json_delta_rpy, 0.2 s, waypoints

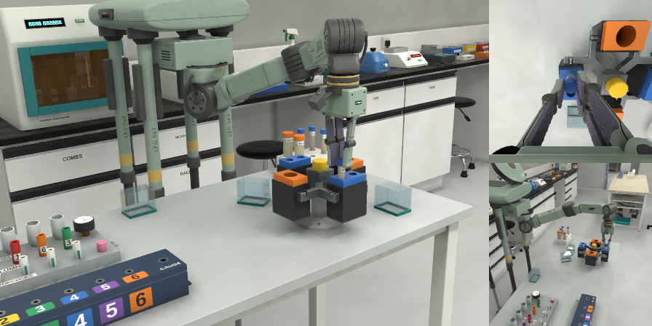R 862 -64 975, 0 0 -100, -100 0 0, 18. Base. Camera 1645 -842 1302, -79 54 -29, 57 82 -4

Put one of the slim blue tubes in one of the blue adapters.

{"arm": {"position": {"x": 0.2, "y": 0.5, "z": -1.7}, "rotation": {"roll": 0.1, "pitch": 0.1, "yaw": 0.0}, "grip": 0.25}}
